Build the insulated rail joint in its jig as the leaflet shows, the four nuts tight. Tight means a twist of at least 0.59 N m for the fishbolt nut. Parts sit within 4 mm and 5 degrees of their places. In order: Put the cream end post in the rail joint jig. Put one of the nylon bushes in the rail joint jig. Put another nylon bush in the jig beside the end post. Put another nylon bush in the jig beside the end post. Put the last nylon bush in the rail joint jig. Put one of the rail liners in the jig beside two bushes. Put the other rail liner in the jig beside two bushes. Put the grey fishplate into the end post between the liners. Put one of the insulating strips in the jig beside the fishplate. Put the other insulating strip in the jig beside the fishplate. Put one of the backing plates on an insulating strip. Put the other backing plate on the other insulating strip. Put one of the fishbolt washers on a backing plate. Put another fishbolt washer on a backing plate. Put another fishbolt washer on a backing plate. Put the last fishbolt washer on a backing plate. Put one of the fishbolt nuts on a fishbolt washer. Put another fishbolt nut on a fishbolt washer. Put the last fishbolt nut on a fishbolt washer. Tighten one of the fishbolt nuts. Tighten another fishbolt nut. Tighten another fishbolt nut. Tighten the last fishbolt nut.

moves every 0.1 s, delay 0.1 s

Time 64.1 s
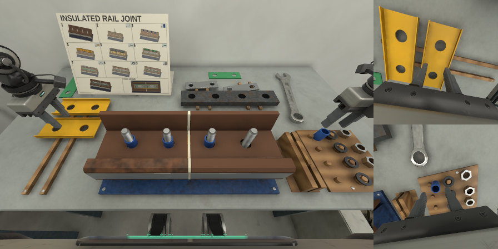C552 R610588319500600500600500501046e625527248 L390594326499600500501500400040e371520259 E500553

R500505500
R500511499
R499516498
R499517499
R499516499
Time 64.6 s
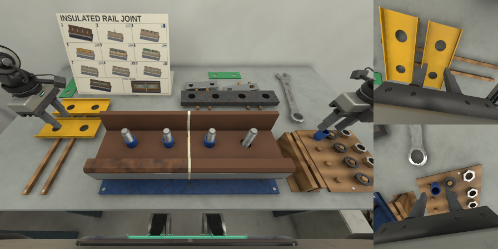C552 R610593318500600500600500501046e625527248 L390594326499600500501500400040e371520259 E500553

R500514499
R500511500
R500509500
R500506501
hold
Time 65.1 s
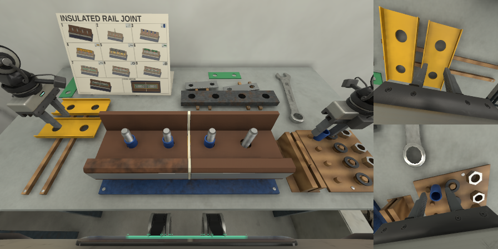C552 R610599318500600500600500501046e625528249 L390594326499600500501500400040e371520259 E500553

hold
R500500500500501500460
R500500500500501500460
R500500500500500500469
hold
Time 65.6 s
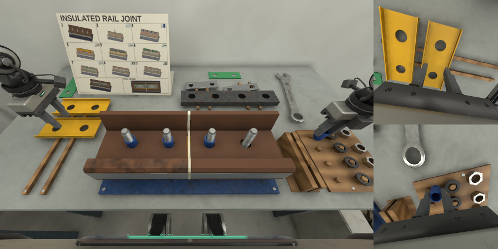C552 R610600318500600500600500501026e625528249 L390594326499600500501500400040e371520259 E500553

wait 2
R500492500
R499482499
R495470499
R489462497
R478460495
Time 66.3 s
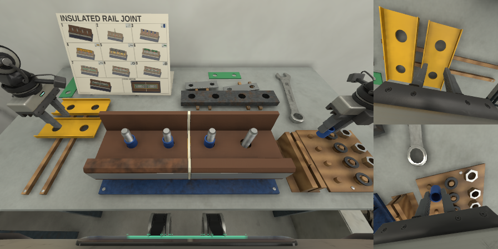C552 R609592318500600501600500501026e625528248 L390594326499600500501500400040e371520259 E500553

R468464492499500500500
R461468491
R458470490e498492510 Le501500500
R458471489
R457471489
